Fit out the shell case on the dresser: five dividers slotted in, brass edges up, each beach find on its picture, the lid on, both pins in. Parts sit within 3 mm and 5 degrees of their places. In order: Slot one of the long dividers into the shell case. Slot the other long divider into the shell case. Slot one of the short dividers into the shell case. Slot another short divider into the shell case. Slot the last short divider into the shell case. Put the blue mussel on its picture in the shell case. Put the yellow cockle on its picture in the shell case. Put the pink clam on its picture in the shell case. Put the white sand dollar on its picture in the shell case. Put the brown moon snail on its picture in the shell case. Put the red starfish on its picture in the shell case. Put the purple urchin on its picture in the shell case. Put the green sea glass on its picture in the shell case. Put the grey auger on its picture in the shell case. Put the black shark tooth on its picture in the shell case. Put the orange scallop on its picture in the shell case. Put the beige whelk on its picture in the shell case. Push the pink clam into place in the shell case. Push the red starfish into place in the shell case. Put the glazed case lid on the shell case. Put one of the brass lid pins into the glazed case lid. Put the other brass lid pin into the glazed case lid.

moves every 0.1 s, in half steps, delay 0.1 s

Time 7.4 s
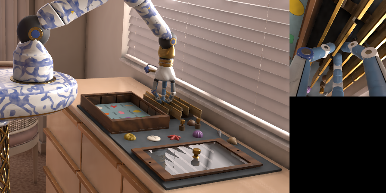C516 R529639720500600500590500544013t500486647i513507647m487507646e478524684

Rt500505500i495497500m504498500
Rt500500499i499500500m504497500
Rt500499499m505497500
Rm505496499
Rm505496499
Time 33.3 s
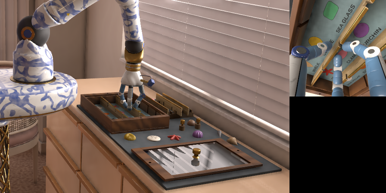C516 R497641703499600501410500456023t500480647i516509646m483510646e477516654

hold
R500476500498500499500
R500454500498504499500
R505446503498524499500
R514450509498548499500
R521470512499570502500
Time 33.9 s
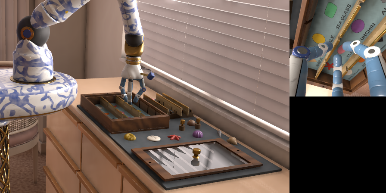C516 R497633703500600500407500463022t500481646i517510646m483509647e473511653

R525490512499584502500e499498522
R529498514500590500500e503502528
R527500513500590500500
R525500512500590500500
R527500513498592499500
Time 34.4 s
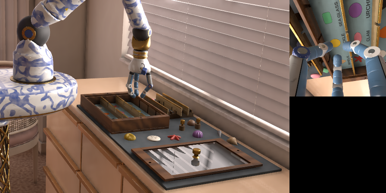C516 R504630706500600500408499538022t500481646i517510646m483509647e471509659

R526500515498590499500
R526500515501590498500
R527498513501590498500
R527498513500590500500
R527500513500592500500
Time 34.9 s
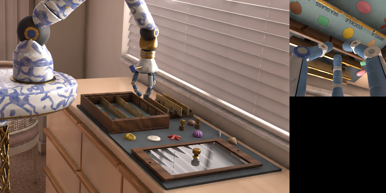C516 R511630710500600500470500595022t500481646i517510646m483509647e471509669

R527500513498592499500
R525500512498590499500
R527500513501590498500
R526500515501590498500
R525498514501586498500
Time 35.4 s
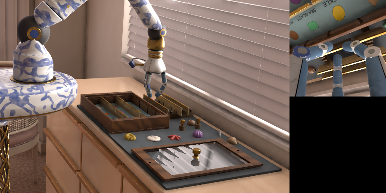C516 R518630714500600500554500584022t500481646i517510646m483509647e471512678

R518498508501568498500
R513500506500546500500
R507500503500522500500
hold
hold
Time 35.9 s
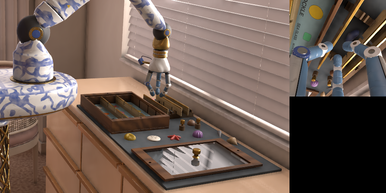C516 R523630716499600500590501544022t500481646i517510646m483509647e471514684

hold
R498520499
R497538496
R499542497
R500536500
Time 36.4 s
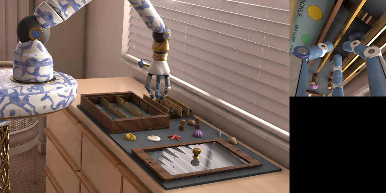C516 R523634716500600500590500544022t500481646i517510646m483509647e472516685

R500522500
hold
hold
Rt500503500i498499500m503499500
Rt500505500i496498500m505497500
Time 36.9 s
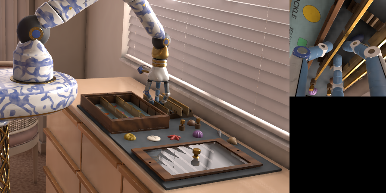C516 R523639716500600500590500544022t500481646i517510646m483509647e474519686

hold
Rt500505500i496498500m505497499
Rt500505500i496498500m505497499
Rt500505500i496497500m505497500
Rt500499500i496497500m501500500
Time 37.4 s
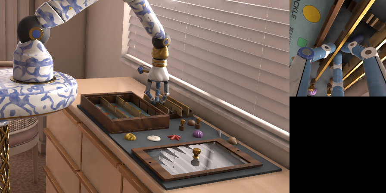C516 R523639716500600500590500544010t500487647i512507647m489506647e474519686

Rt500499500i496497500m499500500
Rt500499499i495497499
Ri495497500
Rt500502499i498499499m502499499
Rt500513494i487491491m515491491
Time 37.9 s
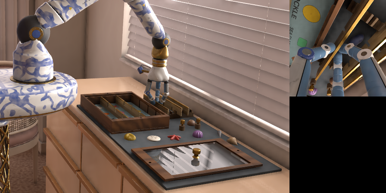C516 R523639716500600500590500544007t500486647i507505647m489506647e474519686

Rt500524486i475485478m527484479
Rt500529481i469480469m532481471
Ri470481470
hold
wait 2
R500486500
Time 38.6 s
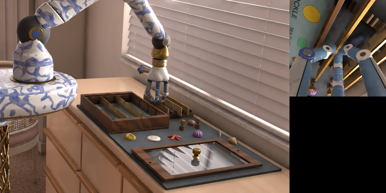C516 R523639716500600500590500544000t500489646i504504645m494504644e474519686

R500472500
R500456500
R497448501500496500500
R478460501499476502500
R455480501499454502500
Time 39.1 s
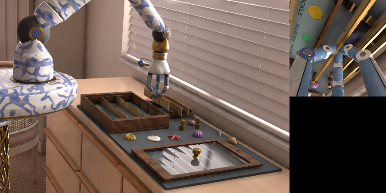C516 R522630716500600500589500546000t500489646i504504645m495504644e470514684

R446492501501442503500
R442498502500438504500e490482478
R439500503498436504500
R439500503500436504500
R439500503500436504500
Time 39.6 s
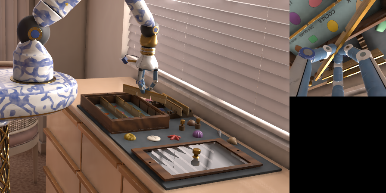C516 R508628716498600499554501584000t500489646i504504645m495504644e466507679

R442502502500436504500
R439500503500436504500
R439500503502436505500
R441500503502436505500
R442500502502438505500
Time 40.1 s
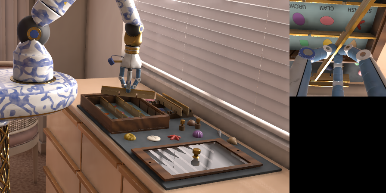C516 R491628717496600499495501600000t500489646i504504645m495504644e462503676

R453500502501450503500
R466500502501466503500
R482500500501482503500
hold
R500500500
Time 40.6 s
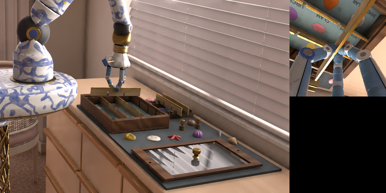C516 R480628717495600498456500590000t500489646i504504645m495504644e460501674

hold
R501500498
R503502488500500500500
R507506481
R504510486499498502500
R502512496498498504500
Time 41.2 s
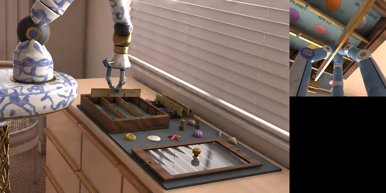C516 R481629715494600498456499590000t500489646i504504645m495504644e461501673

R502510501
R502510501
R500508500
R501508498
R498506499
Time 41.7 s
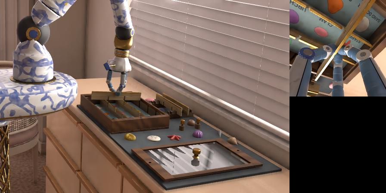C516 R481632714493600497455499589000t500489646i504504645m495504644e463504674

R499506502
R504504502
R505502503
R504502502502500496500
R500504500503500493500
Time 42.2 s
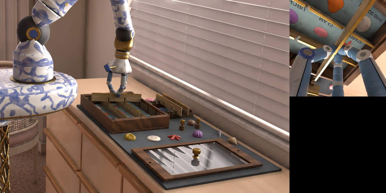C516 R482633715493600497455499589000t500489646i504504645m495504644e464505675

R498506499503500493500
R499506502503500495500
R500504500503500495500
R501504498503500495500
R501504498503500495500
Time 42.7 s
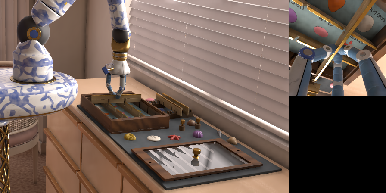C516 R482635715498600500455499589000t500489646i504504645m495504644e462503676

R500504500503500495500
hold
hold
R500500500
hold
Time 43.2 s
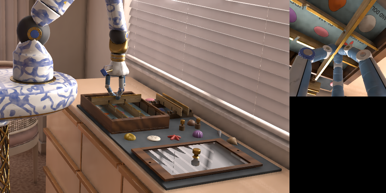C516 R482636714502600501455500589000t500489646i504504645m495504644e461503678

hold
R502500501
hold
R502500501501500498500
R502502501
R498502499501500498500
R496502498
R496504498499500502500
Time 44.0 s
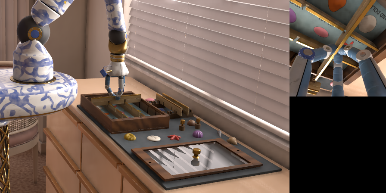C516 R481636714503600502455500589000t500489646i504504645m495504644e461503678

R500506500497500507500
R504506502
R505502503
R504504502502500496500
R500506500503500493500
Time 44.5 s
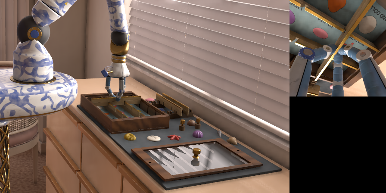C516 R482637714500600500455500589000t500489646i505504645m495504644e463504678

R498504499
R496500498
R496500498
hold
hold
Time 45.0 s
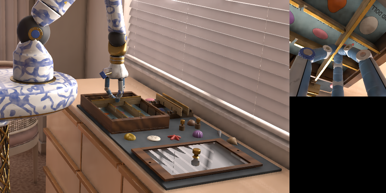C516 R481638714503600502455500589000t500489646i504504645m495504644e461504680

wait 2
R498504499497500505500
R500508500496500509500
R504508502
R504504502
R502504501502500496500
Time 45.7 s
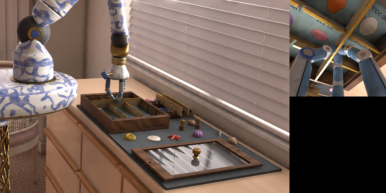C516 R482639714499600500455500589000t500489646i504504645m495504644e464506679

R500506500503500493500
R498504499
R496500498
R496502498499500502500
R498504499497500505500
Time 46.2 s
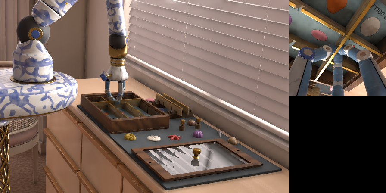C516 R481641714502600501455500589000t500489646i504504645m495504644e463505681

R498504499
Rt500521487i476485479m523486481
Rt500507496i491494494m509495494
Rt500499500i501500500m499500500
Rt500499500i501501500m499501500
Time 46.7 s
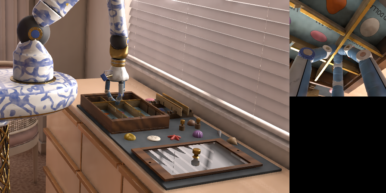C516 R481641714500600500455500589000t500489646i505504645m494504645e464507680

Rt500499500i502501500m499501500
Rt500499499m499501499
Rt500495500i506503500m495502500
Rt500493500i508504500m493503501
Ri508504501
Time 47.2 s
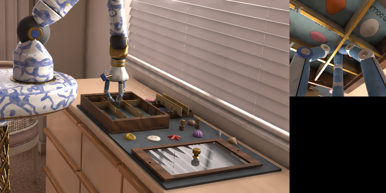C516 R481641714499600500455500589007t500485646i508506646m491506645e464507680

Rt500499500i506502501m495502501
hold
hold
R500478500
R504456500500502500500
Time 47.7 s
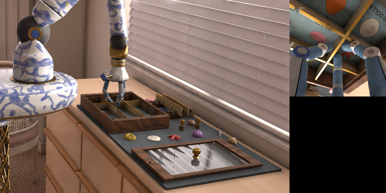C516 R481641714499600500455500589021t500481646i516509647m484509646e464507680

R523446502500518500500
R548452507500538500500
R576472511500562500500
R599492515500580500500
R609500518500588500500
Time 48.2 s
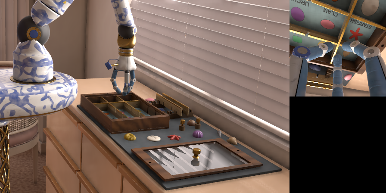C516 R491630716500600500482500598021t500481646i516509647m484509646e462503675

R611500517498590499500
R611502517499590497500
R611502517499588497500
R603500515499582497500
R589500513500574496500
